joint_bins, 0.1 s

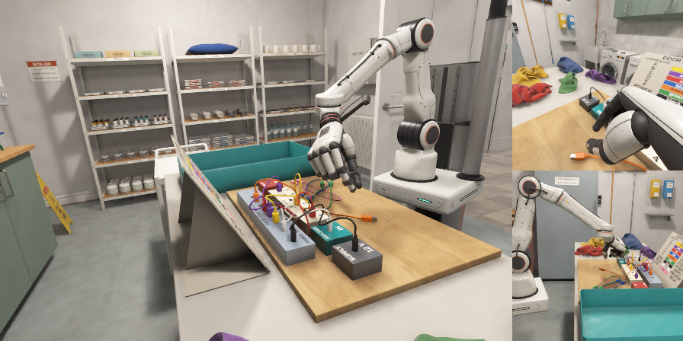R joints 11 5 120 -99 -53 132, 591 99 125, -5 52 -86, 96 25 9, 6, tips 22 47 177, 22 86 179, 9 62 106, -14 57 94, -31 56 85. Torso joints 390. Base. Camera 1194 536 388, -53 -80 -29, -82 57 -6

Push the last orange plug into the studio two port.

125 131 123 121 123 124 11 128 128 128 128 128 128 128 128 128 128 128 128 128 128 128 128 128 128 128
